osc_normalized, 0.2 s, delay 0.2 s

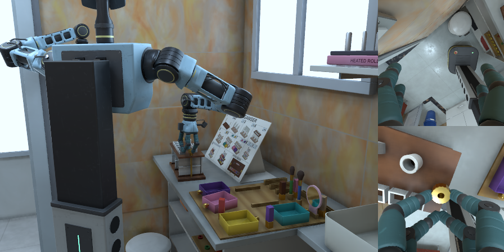R 375 -176 147, -7 5 -100, -63 -77 0, 19, tips 18 -17 130, 19 18 130, -19 2 129, -19 -7 129. L 353 335 451, 0 0 -100, 0 -100 0, 112, tips 19 66 131, 19 -66 131, -19 -66 131, -19 66 131. Base. Camera -952 -696 568, 91 35 -21, 36 -93 -1

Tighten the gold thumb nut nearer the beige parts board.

[0.000, 0.000, 0.000, 0.000, 0.000, 0.000, 0.93, 0.000, 0.000, 0.000, 0.000, 0.000, 0.000, 0.000, 0.000, 0.000, 0.000, 0.000, 0.000, 0.000, 0.000, 0.000, 0.000, 0.000, 0.000, -1.00, 0.000, 0.000, 0.000, 0.000, 0.000, 0.000, 0.000, 0.000, 0.000, 0.000, 0.000, 0.000, 0.000, 0.000, 0.000]
